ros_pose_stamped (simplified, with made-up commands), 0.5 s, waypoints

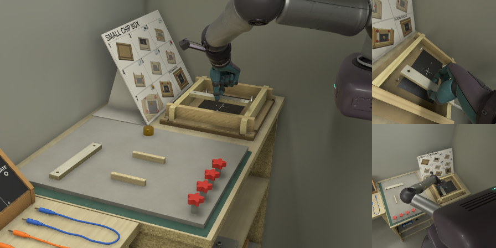R 498 -164 89, -1 0 -100, -5 -100 0, 12, tips 15 29 124, 15 67 125, 7 45 63, -10 43 56, -22 42 51. Base. Camera 134 1229 630, 29 -87 -41, -94 -34 4
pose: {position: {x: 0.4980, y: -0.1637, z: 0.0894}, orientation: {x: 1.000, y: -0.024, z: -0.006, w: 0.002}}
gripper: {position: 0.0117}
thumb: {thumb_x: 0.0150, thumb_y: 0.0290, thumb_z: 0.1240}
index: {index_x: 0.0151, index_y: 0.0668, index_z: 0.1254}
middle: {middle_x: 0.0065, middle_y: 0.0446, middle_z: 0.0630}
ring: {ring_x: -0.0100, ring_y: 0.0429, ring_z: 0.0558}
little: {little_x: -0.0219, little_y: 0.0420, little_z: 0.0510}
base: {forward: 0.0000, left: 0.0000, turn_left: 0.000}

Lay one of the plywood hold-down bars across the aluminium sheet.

pose: {position: {x: 0.5091, y: -0.3137, z: 0.0844}, orientation: {x: 1.000, y: -0.005, z: -0.002, w: 0.002}}
gripper: {position: 0.0000}
thumb: {thumb_x: 0.0159, thumb_y: 0.0410, thumb_z: 0.1207}
index: {index_x: 0.0163, index_y: 0.0545, index_z: 0.1219}
middle: {middle_x: 0.0065, middle_y: 0.0441, middle_z: 0.0637}
ring: {ring_x: -0.0103, ring_y: 0.0424, ring_z: 0.0560}
little: {little_x: -0.0213, little_y: 0.0412, little_z: 0.0516}
base: {forward: -0.0002, left: 0.0001, turn_left: 0.000}
